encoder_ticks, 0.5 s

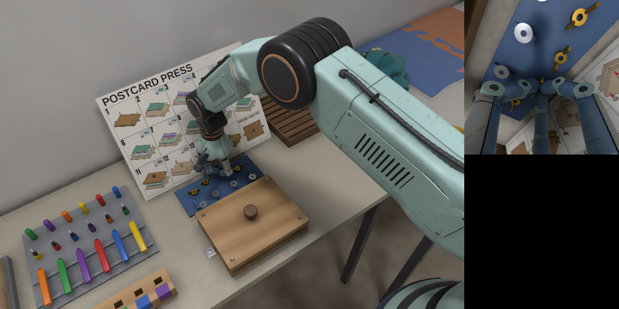R joints -15 63 68 -1 45 4, 598 166 804, -1 0 -100, 98 22 -1, 3, tips 0 -12 141, 6 3 139, -8 4 140. Torso joints 319. Base. Camera 0 334 1559, 63 -22 -75, -42 -90 -8
1877,2767,2827,2033,2555,2088,3,0,-12,141,6,3,139,-8,4,140,319,0,0,2048

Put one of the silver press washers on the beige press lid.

1858,2725,2847,2032,2577,2183,33,0,-24,147,21,12,147,-21,12,147,319,0,0,2048
